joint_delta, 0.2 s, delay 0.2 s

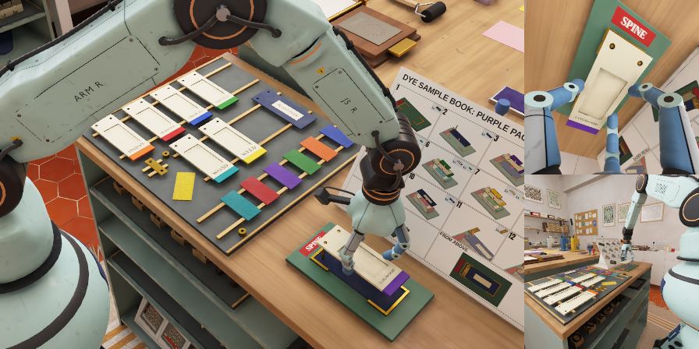R joints 36 46 91 7 38 -40, 440 -333 65, 2 -1 -100, 100 -2 2, 64, tips 0 -51 146, 30 17 146, -28 18 147. Torso joints 303. Base. Camera -174 -638 880, 53 48 -70, 70 -72 3

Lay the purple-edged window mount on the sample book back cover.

R499513497502489489485t500512499i499493499m501493499 B500500500
